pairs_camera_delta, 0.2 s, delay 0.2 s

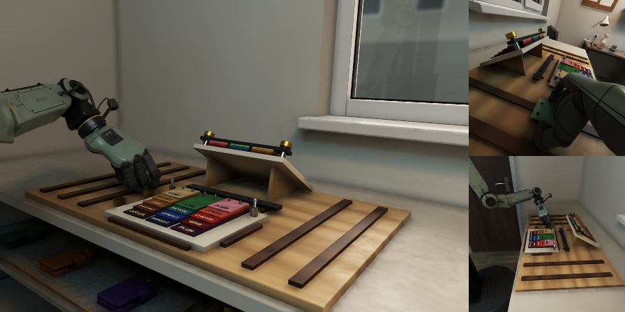R -219 74 911, 20 86 47, 80 13 -59, 32, tips 21 21 132, 21 92 134, 8 52 90, -14 48 79. Camera 277, 3 -98 -20

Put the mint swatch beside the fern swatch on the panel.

position x=+0 y=-1 z=+0 grip=-5 thumb thumb_x=+0 thumb_y=+2 thumb_z=-1 index index_x=+1 index_y=-3 index_z=-3 middle middle_x=+0 middle_y=+0 middle_z=+0 ring ring_x=+0 ring_y=+0 ring_z=-1
